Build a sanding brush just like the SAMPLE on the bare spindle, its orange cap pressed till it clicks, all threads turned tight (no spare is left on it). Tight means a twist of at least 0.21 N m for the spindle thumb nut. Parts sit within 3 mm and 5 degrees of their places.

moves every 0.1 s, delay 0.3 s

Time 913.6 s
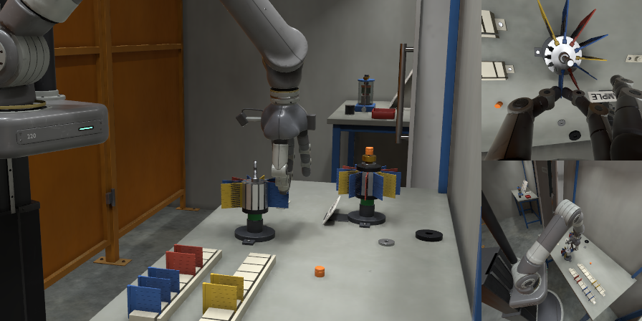C512 R522583577503599512526487596000t500488675i530597676m500508677r470595676e453446545

R499500512499481500500
R499500511500481500500
R498500511500481500500
R498500509500483500500t500513494m500479489
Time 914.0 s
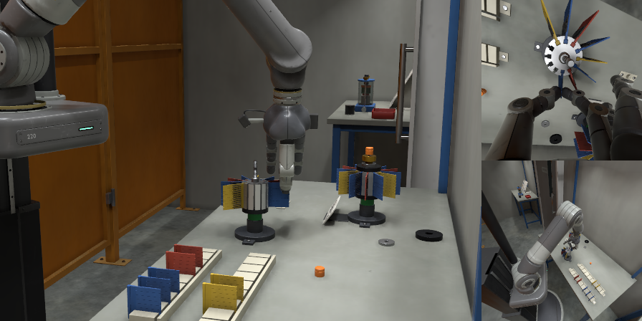C512 R523583581500599512499488599000t500488675i530597676m500508677r470595676e455448545

R499500504500493500500t500504498m500492497
R501499498500504500500t500499500m500501500
Rt500498500m500502500
R500499499500502500500t500497500m500503500
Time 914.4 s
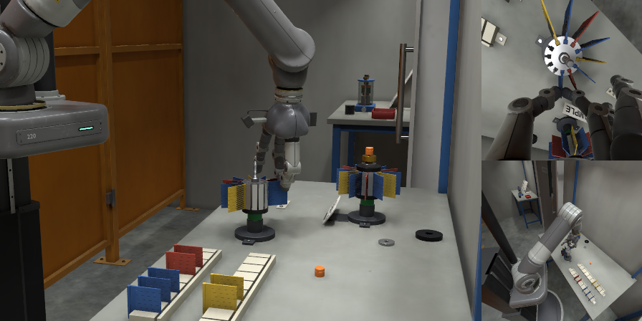C512 R522583586496599511471488595000t500488675i530597676m500508677r470595676e457450545

Rt500496500m500503500
Rt500495500i500513492m500506500r500515492
Rt500497500i500517490m500505500r500520489
R500495499t500498500i500516490m500504500r500519488
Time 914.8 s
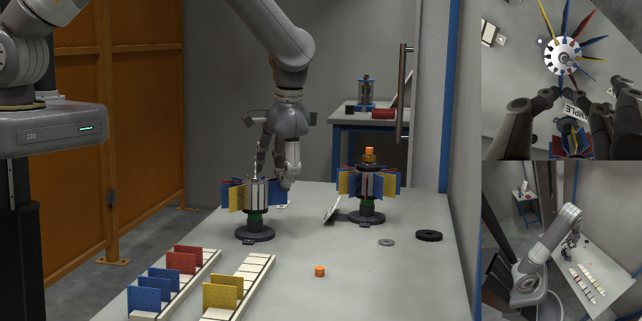C512 R522583585496599511475488596002t500485675i530597676m500511678r470595676e457450545

R500481499500501500500i500515489r500515489
R498470495500502500500i500511491r500511492
R495468485500504500500t500499500i500508493r500507494
R492475472500506500500r500503497
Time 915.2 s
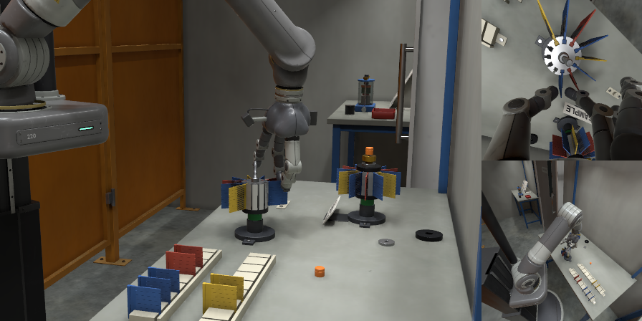C512 R522582585496599511475488596011t500481676i530612667m500516678r470613666e456450545

R489487458501506500500i500502498r500502498
R488498450501507501500r500503497
R487505448500507501500
R487510449500507500500r500505496
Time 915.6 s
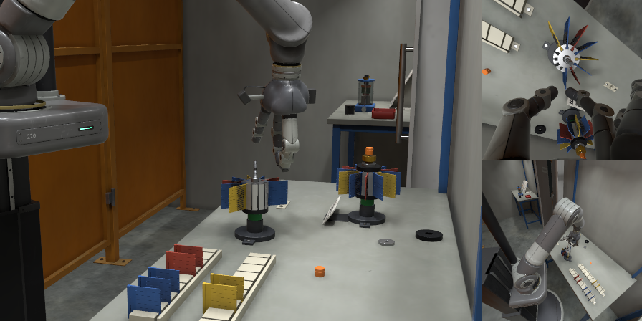C512 R521569578498599511481488597013t500481676i530623658m500517678r470621660e448442543

R487513450500507500500r500503497
R487514449500507500500r500504497
R487515449500507500500
R487515450500508500500
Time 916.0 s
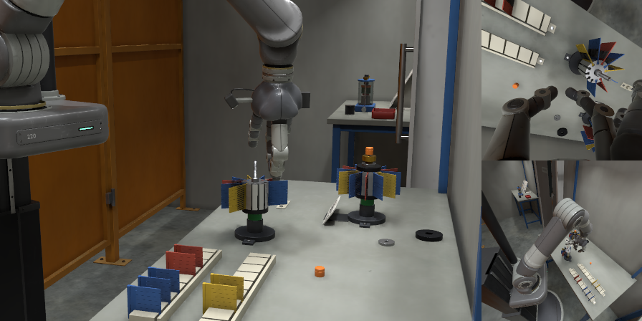C512 R515571556499599513491487599013t500480676i530624657m500517678r470621660e441439533

R487514450500508500500
R487514450499507500500
R487515449499507500500
R487514449500507500500
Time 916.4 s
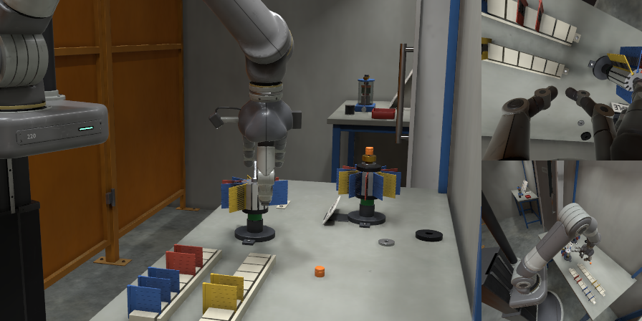C512 R510577533501599513502487599013t500480676i530624657m500517678r470624657e438441524

R487514449500507500500
R487514451500507500500
R488514455500507500500
R490514462499506500500
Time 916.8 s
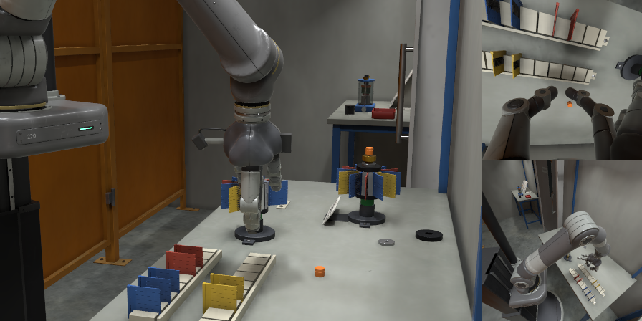C512 R504584511502599513513487598013t500480676i530624657m500517678r470624658e435444514

R493515474499504500500
R497512487
R499506496499501500500
hold
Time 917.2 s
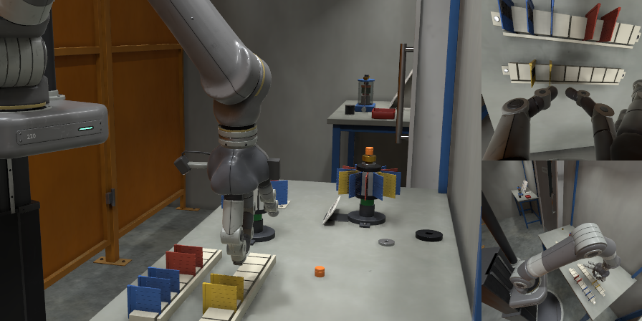C512 R499590491503599513523487596013t500480676i530624657m500517678r470624658e433450504

hold
hold
R501506499
R500512500t500504500m500496500
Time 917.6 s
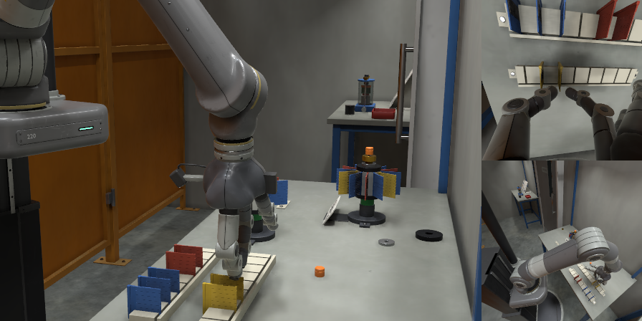C512 R498594487503599512525487596013t500480676i530624657m500517678r470624658e433452502

R500513500m500495500
R500510500t500504500m500495500
R500507500t500504500m500495500
R500504500t500504500m500495500
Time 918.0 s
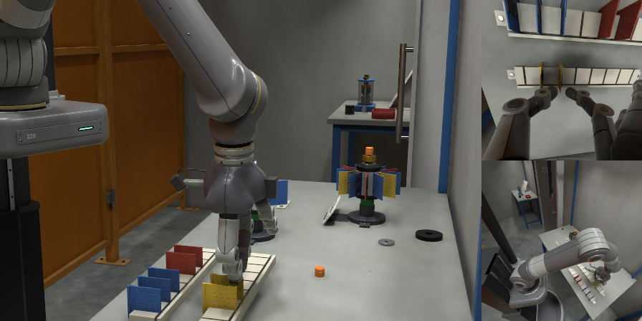C512 R498596487503599512525487596012t500481676i530624657m500516678r470624658e434454501

Rt500504500m500495500
Rt500499500m500499500
Rt500506498i500497502m500489495r500499501
Rt500513494i500494505m500479489r500496504
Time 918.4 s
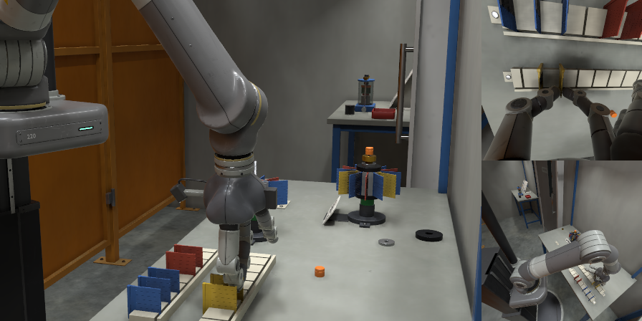C512 R498600487503599512525487596001t500486676i530624657m500510678r470624658e436456500

R500499500t500518491i500492506m500473485r500492507
R500493500i500492506r500491507
R500485500t500517492i500492506r500492506e495490506
R500478501i500492505m500473485r500492506e493486509
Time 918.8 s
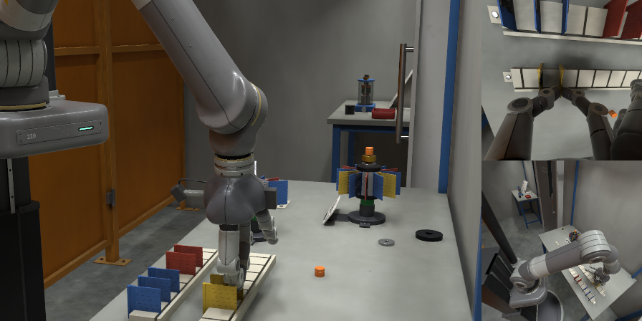C512 R498600487503599512525487596000t500487675i530620660m500508677r470621660e436456500

R500474505i500492505r500492505e492484511
R504476517i500492505e495484515
R509479530e499485519
R512483542t500517492i500494504r500495503e503486523
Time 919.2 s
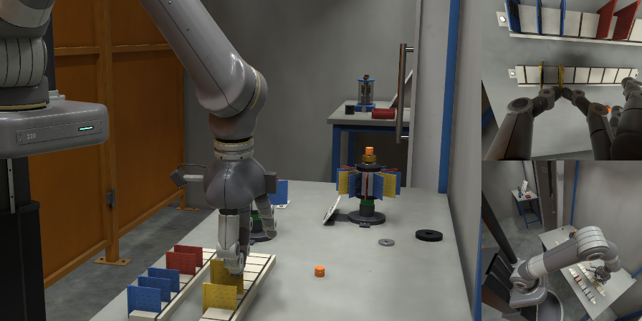C512 R498592487503599512525488596000t500488675i530610667m500508677r470611668e434452502

R514485548i500493504r500493504e506487525
R514486550i500493504r500494503e507488525
R514486550501500500500i500493503e506490524
R514487550r500497501
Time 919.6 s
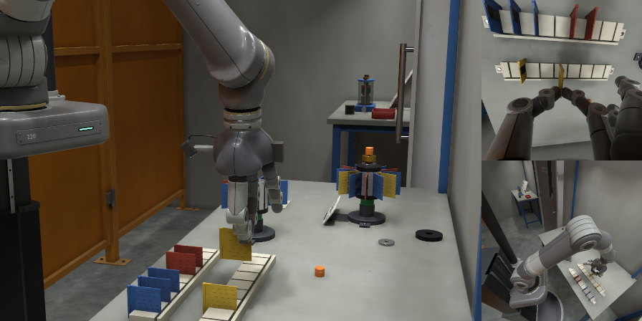C512 R502583502503599512525487596000t500488675i530602672m500508677r470604672e433445511

R514487551
R514486551r500497501
R514486550
R514486550
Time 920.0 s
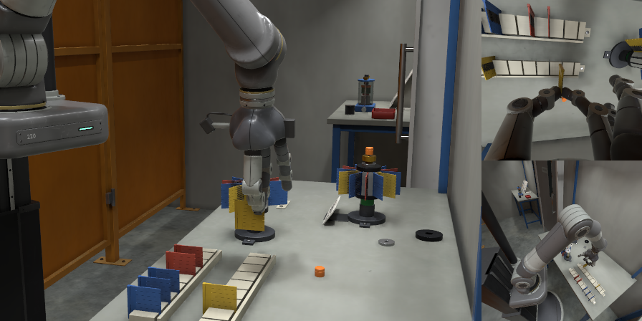C512 R508577525503599512526487596000t500488675i530594676m500508677r470598675e435440522

R514487550
R514487551
R514486550
R513488547501500501500
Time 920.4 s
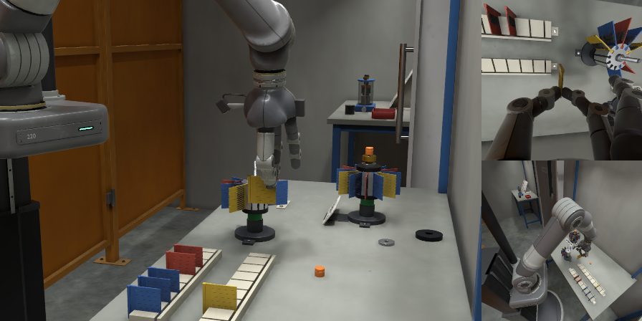C512 R514571548503599512526487596000t500488675i530594676m500508677r470595676e438437532

R512490543
R509498531
R505504518
R502504507
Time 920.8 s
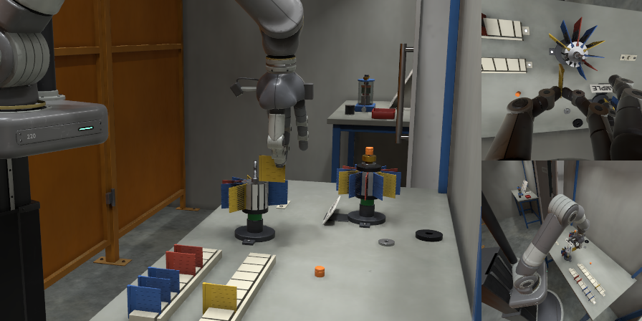C512 R520566569502599513526487596000t500488675i530594676m500508677r470595676e441437542

hold
hold
hold
R500504500499501500500
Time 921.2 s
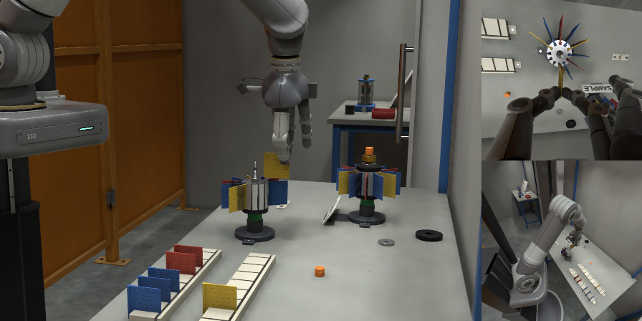C512 R522566576502599513526487596000t500488675i530594676m500508677r470595676e444439545

R500507499498502500500
R500507500499502500500
R500506500
R500506499
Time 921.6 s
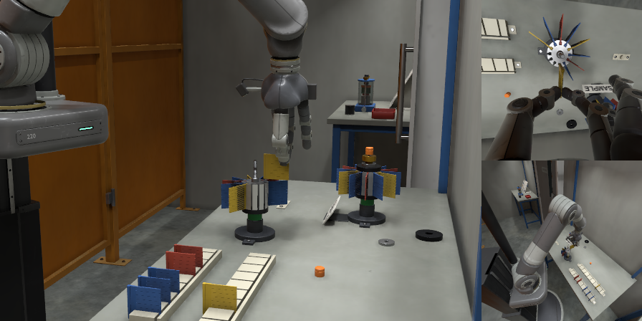C512 R522567576502599512527488596000t500488675i530594676m500508677r470595676e445439546

R500506499
hold
hold
hold
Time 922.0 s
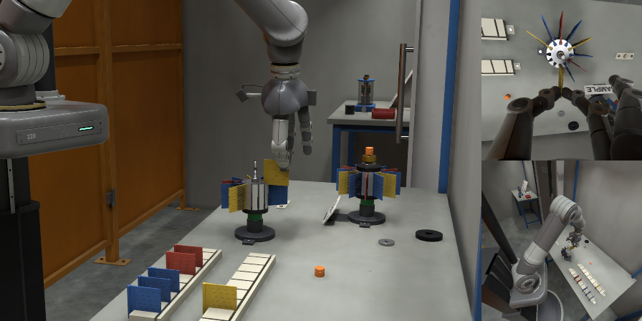C512 R522570576503599512528488595000t500488675i530594676m500508677r470595676e446440546

R500500500
R500502500
R500510500
R500518500
R500523500
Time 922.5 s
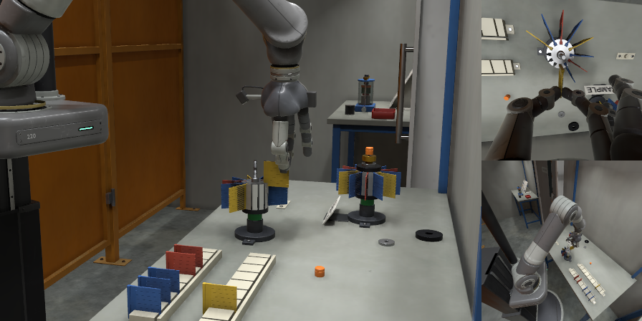C512 R522571576503599512528488595000t500488675i530594676m500508677r470595676e447440546

R500522500
R499517500
R500510501500499499500
R501504504499492500500
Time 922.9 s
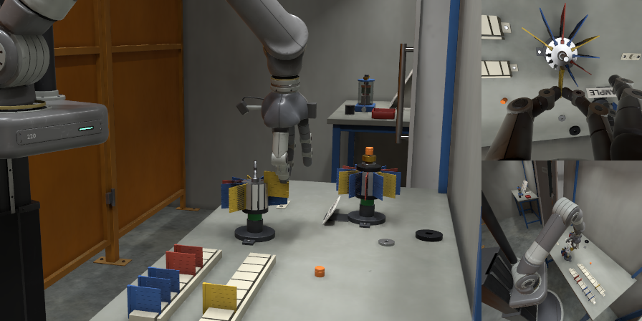C512 R523578576502599512528488595000t500488675i530594676m500508677r470595676e450444546

R501501508499484500500
R502500511500481500500
R501500512500480500500
R500500512500480500500
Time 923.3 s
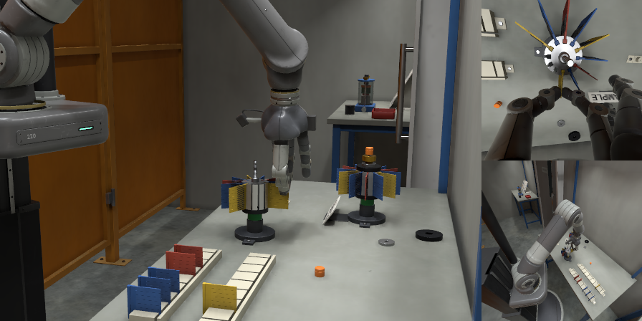C512 R523583577502599511523489597000t500488675i530594676m500508677r470595676e453447546

R499500512500481500500
R498500511500481500500
R498500510500483500500t500513494m500480490r500499500
R499500505500493500500t500504498m500493497r500499500
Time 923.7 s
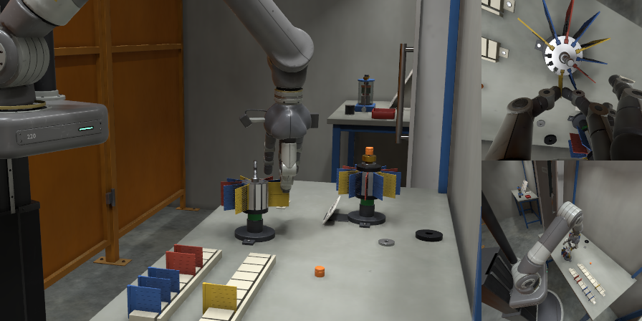C512 R523583582498599511492489599000t500488675i530594676m500508677r470595676e456449545

R500499499500503500500t500499500m500501500r500501500
R500499497501505500500t500498500m500502500r500501500
Rt500497500m500503500
Rt500496500m500503500
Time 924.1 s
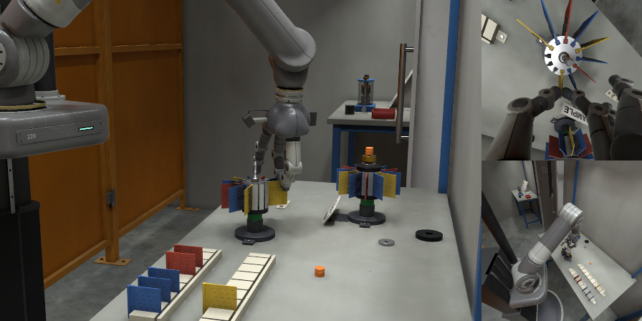C512 R522583586496599510471489595000t500487675i530594676m500508678r470594676e457451545

Ri500502499m500504500r500502499
Rt500499500i500513493r500513493
R500490499t500498500i500517491m500504500r500519489
R500477499i500521487r500519488
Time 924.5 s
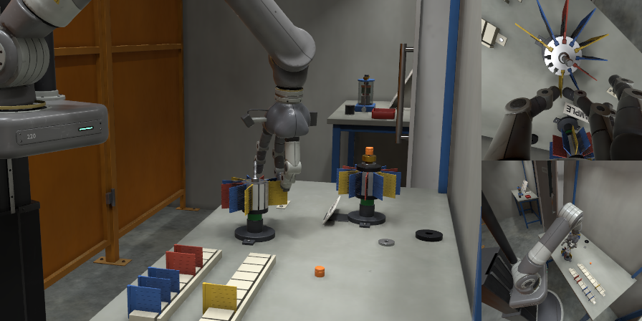C512 R522583585496599511475488596004t500484675i530594676m500512678r470596676e457450545

R496469493500502500500m500503500r500515489
R490468484500505500500i500510493r500511492
R484476473500506500500i500507495
R478487462500506500500i500506496r500504497
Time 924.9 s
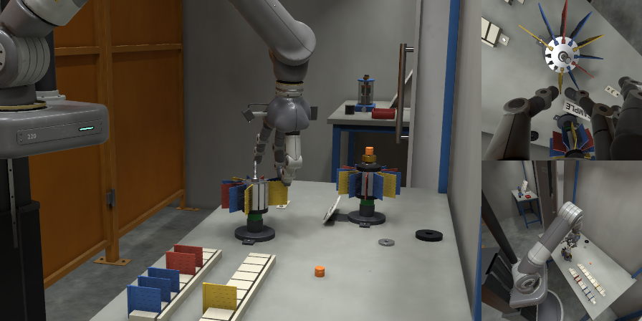C512 R523578585497599511475488596011t500482675i530611667m500516678r470613666e454448544

R475497456500506501500
R475504455500507501500i500501499
R476508456500507501500t500499500i500501499
R475510457500506501500
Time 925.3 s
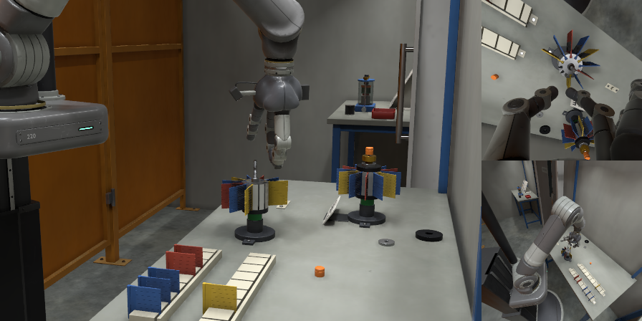C512 R516568574499599511483489598013t500481675i530624658m500518678r470624657e443439540

R475511457500506500500e484494489
R475511456500507500500
R475511456500507500500
R475511456500506500500
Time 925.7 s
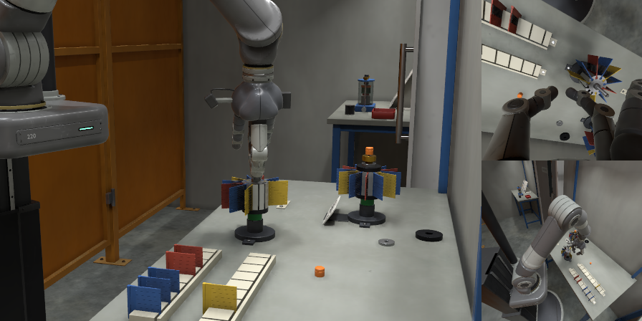C512 R505571554499599512493488599013t500481675i530623659m500518678r470625657e434435533

R475511457500506500500
R475511457500507500500
R475511457500507500500
R475512456500506501500
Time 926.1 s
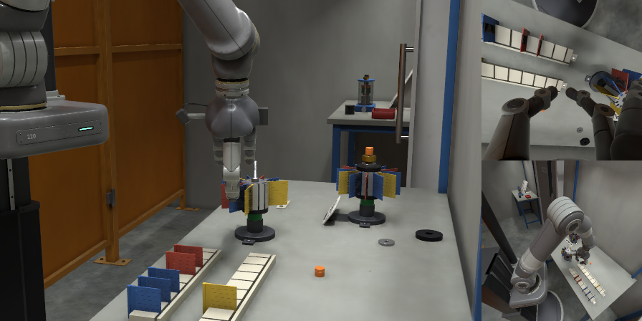C512 R494576534501599513503487599014t500480675i530623658m500518678r470625657e427433527

R475512457500506501500
R476513457500507500500
R478516461499507500500
R481521466499506500500
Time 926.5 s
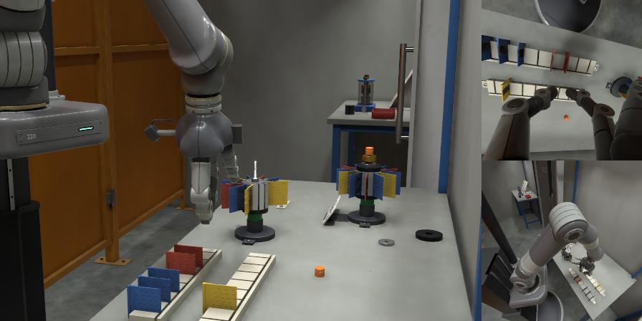C512 R483581515502599513513487598014t500480675i530623658m500518678r470625657e422434519

R487521477500504500500
R493518489500503500500
R497511496
R500504500
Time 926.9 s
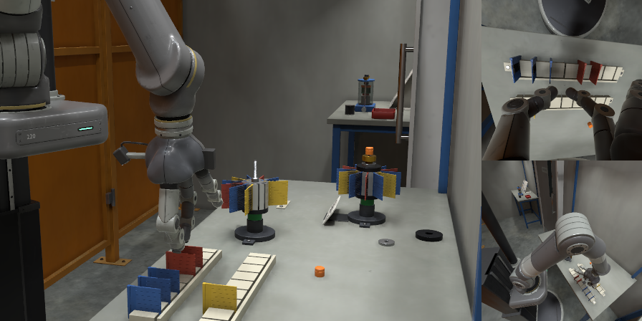C512 R473588497503599513523487596014t500480675i530623658m500518678r470625657e419438509

hold
hold
R500506500
R500512500t500503500m500496500
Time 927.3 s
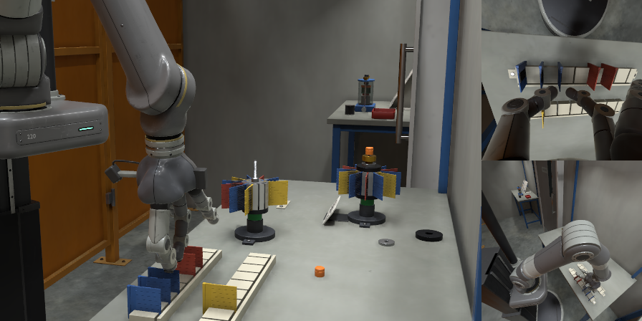C512 R472594494503599513525487596014t500480675i530623658m500518678r470625657e420442505

R500513500
R500510499t500504500m500496500
R500506500t500504500m500495500
R500503500
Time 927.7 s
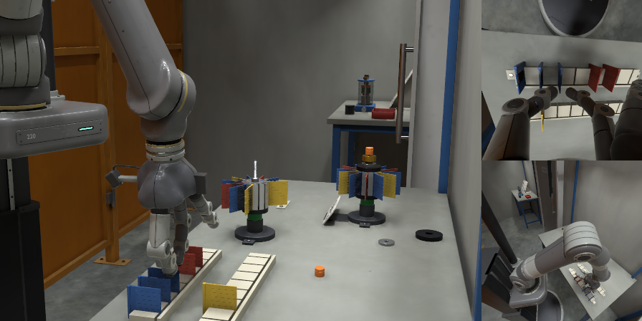C512 R472596494503599513525487596013t500481675i530623658m500517678r470625657e422443504

Rt500504501m500495500
Rm500495500
Rt500499500m500499500
R500501500t500506497i500499500m500489495r500498501
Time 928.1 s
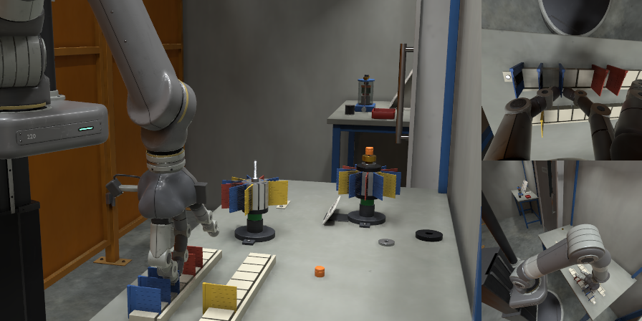C512 R472600494503599513525487596003t500485675i530623658m500511678r470625657e423445502

R500500500t500513494i500496503m500479489r500495505
R500493500t500518491i500493506m500473485r500492507
R500486500i500494505r500492506
R499479501t500517492i500495504r500492506
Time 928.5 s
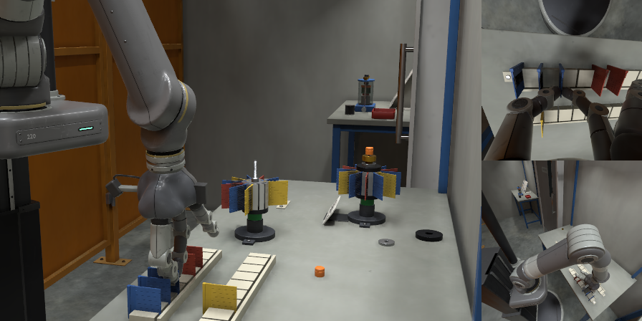C512 R472600494503599513525487596000t500486676i530622659m500509678r470624658e423445502

R501475503i500495503m500473486r500493505
R507475512i500496503r500492505
R515478524i500497502
R522482534i500496503r500495503e509489524
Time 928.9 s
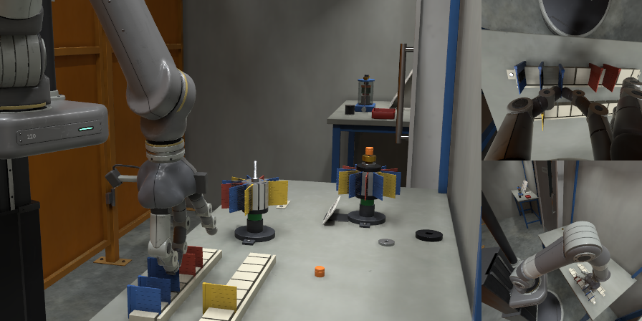C512 R471594494504599512525487596000t500488675i530613667m500508677r470613666e420442505

R525485540i500498501r500494503
R527485542
R527485542r500495502
R526485542i500497501r500495502
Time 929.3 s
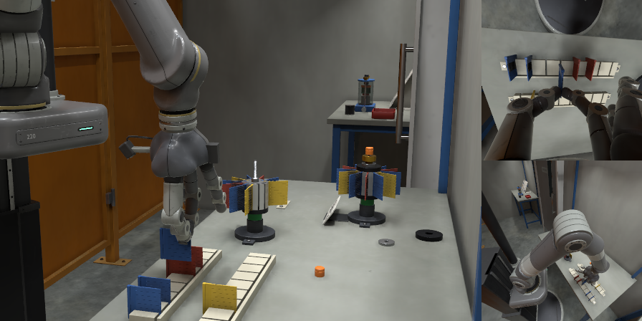C512 R477584504504599512525487596000t500488675i530608670m500508677r470606671e420436514

R526486542i500496502r500495502
R527485543i500495503r500496502
R527485542i500494503
R526485542
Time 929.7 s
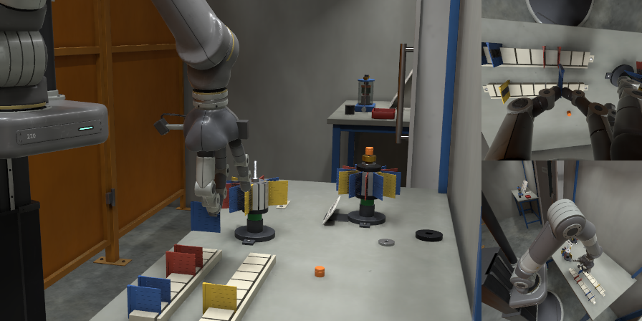C512 R489577523503599512525487596000t500488675i530606671m500508677r470599675e424433524

R526486542
R527485542t500517492i500497501
R527485542
R526486542i500497501
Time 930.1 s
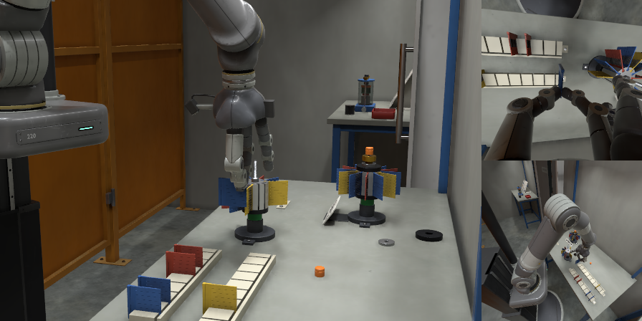C512 R501571542503599512525487596000t500488675i530599675m500508677r470595676e429432533

R526487542501500500500
R525493539
R522501534500500500500
R514508522
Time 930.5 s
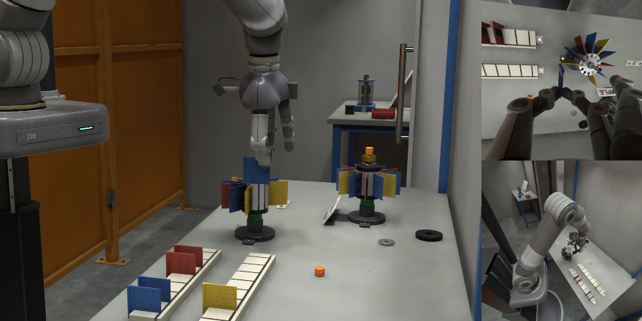C512 R513564561503599512525487596000t500488675i530595676m500508677r470595676e435433540

R506512511
R502508503
hold
hold
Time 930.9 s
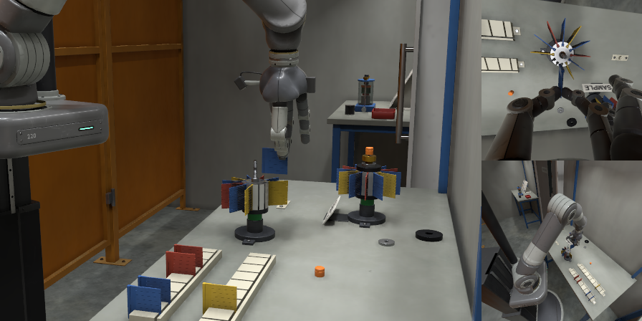C512 R522564576502599512526488596000t500488675i530594676m500508677r470595676e443438545

R499500500
R499501500
R500504500500501500500
R500507500
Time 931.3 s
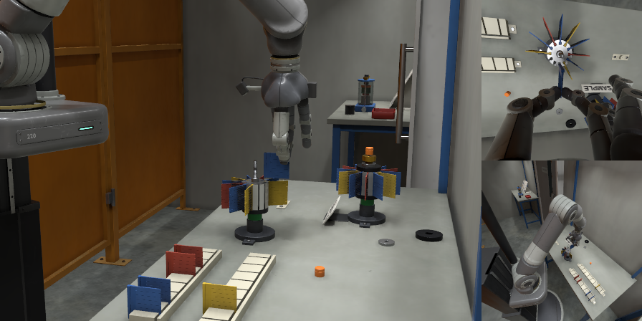C512 R522566576503599513526487596000t500488675i530594676m500508677r470595676e444439545

R501507500
R500506500499500500500
R500506500
R500506500
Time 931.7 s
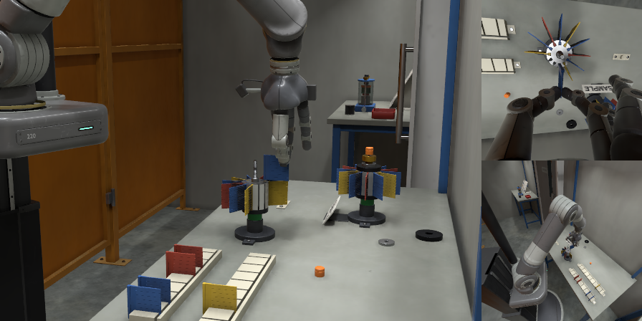C512 R522568577503599513526487596000t500488675i530594676m500508677r470595676e445439545

R500503500
hold
hold
hold
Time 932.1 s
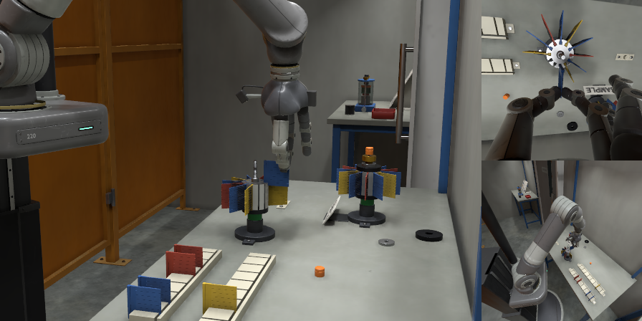C512 R523571577503599512526488596000t500488675i530594676m500508677r470595676e447441545

R500510500
R500519500
R500524500
R500523500
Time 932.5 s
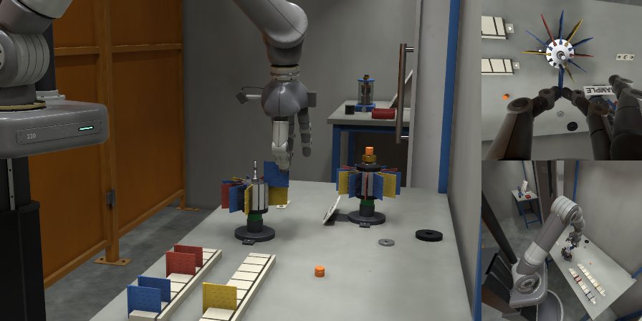C512 R522571577503599512526488596000t500488675i530594676m500508677r470595676e447441545

R499517499
R500509500500499499500
R501504505500492500500
R502501509500484500500
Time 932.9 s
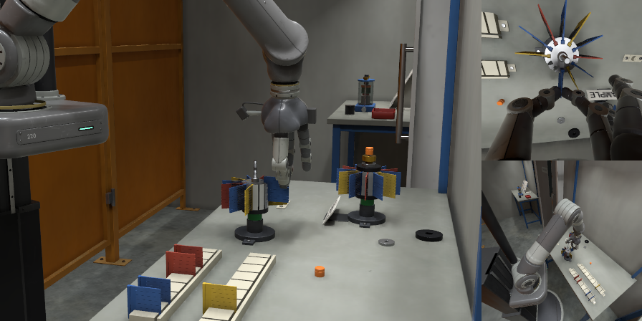C512 R523581577502599512526488596000t500488675i530594676m500508677r470595676e452445545

R502500510500481500500
R500500511500481500500
R499500511500481500500
R499500512500481500500
